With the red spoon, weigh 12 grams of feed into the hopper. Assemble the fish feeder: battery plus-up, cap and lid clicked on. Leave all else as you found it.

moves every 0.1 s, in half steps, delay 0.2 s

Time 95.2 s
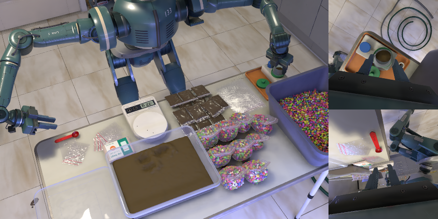C549 R386780478575559530463500593027e356718530 L628788560521596520569500428051e607731624

hold
hold
hold
hold
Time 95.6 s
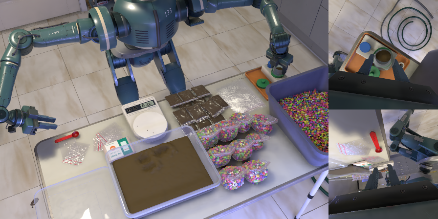C549 R386780478575559530463500593027e356718530 L628788560521596520569500428051e607731624

L500502500500500500511
hold
hold
hold
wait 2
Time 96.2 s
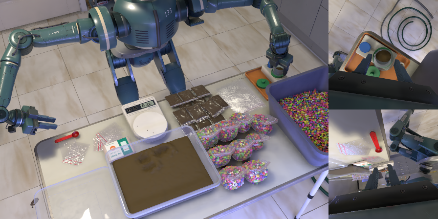C549 R386780478575559530463500593027e356718530 L628788560521596520569500428062e607731624

L500496500
L500484500
L500470500
L498456499
L492450497498502503500
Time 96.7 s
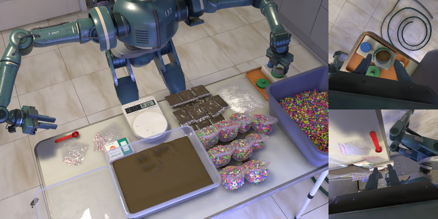C549 R386780478575559530463500593027e356718530 L628786560521596520569500428062e607731624

L475464486493508510500
L457486480488512516500
L445500473484514521500
L437506470482516524469
